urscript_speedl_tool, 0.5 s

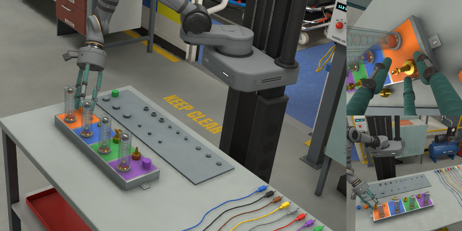R -229 924 1640, -7 76 -64, -81 33 49, 48. Base. Camera 990, 5 50 87, 100 -9 0

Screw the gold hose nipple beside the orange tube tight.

speedl(in_tool([-0.001, 0.002, 0.005, -0.34, -0.55, 0.00]), a=5)
rq_move(159)
set_base([0.000, 0.000, 0.000])
